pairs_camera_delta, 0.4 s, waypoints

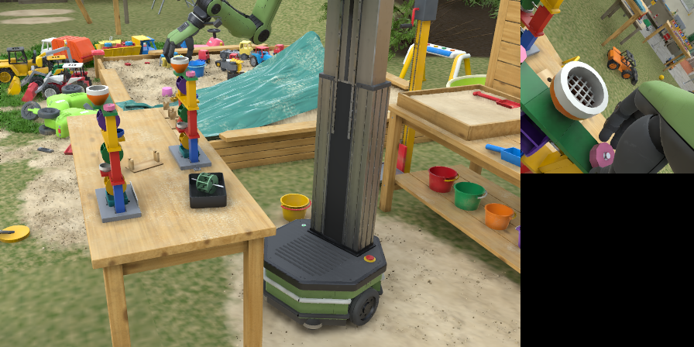R -278 -385 1895, -12 79 60, -88 19 -43, 30, tips 15 24 125, 21 69 125, 4 69 125, -13 69 122. Base. Camera 776, 1 -91 -42

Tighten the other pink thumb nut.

position x=+0 y=+0 z=+0 rotation rx=-0.1 ry=+0.0 rz=-0.1 grip=-21 thumb thumb_x=+2 thumb_y=+24 thumb_z=-8 index index_x=-1 index_y=-10 index_z=-3 middle middle_x=+0 middle_y=-5 middle_z=-2 ring ring_x=+1 ring_y=-2 ring_z=+0 | base forward=+0 left=+0 turn_left=+0.0
